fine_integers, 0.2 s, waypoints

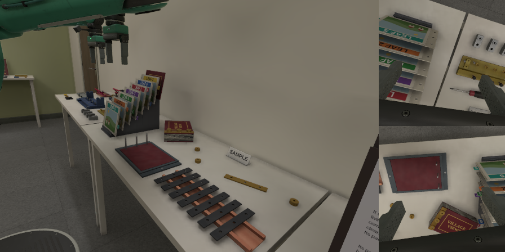R 473 -162 379, 0 0 -100, 0 100 0, 110. L 543 198 364, 0 0 -100, 0 100 0, 110. Base. Camera 97 -930 395, 69 66 -31, 71 -71 6
47315,-16241,37904,2,-31397,1,11000,54305,19788,36369,-1,-31401,-3,11000,0,0,0

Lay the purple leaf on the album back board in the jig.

47557,-16214,37623,-270,-31245,-210,11000,54323,19769,36307,0,-31407,-16,11000,7,5,4
